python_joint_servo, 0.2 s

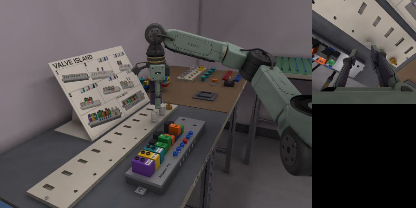R joints 68 105 -73 90 -73 106 -9, 705 -181 103, -1 1 -100, 58 -81 -1, 36. Torso joints 576. Base. Camera 333 535 425, 43 -82 -38, -89 -46 -2
arm.servo_j([1.189, 1.841, -1.280, 1.575, -1.277, 1.857, -0.152])
arm.gripper.move(0.036)
torso.move(0.576)
base.move(0.000, 0.000, 0.000)

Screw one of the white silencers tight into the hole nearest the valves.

arm.servo_j([1.172, 1.863, -1.345, 1.538, -1.283, 1.802, -0.598])
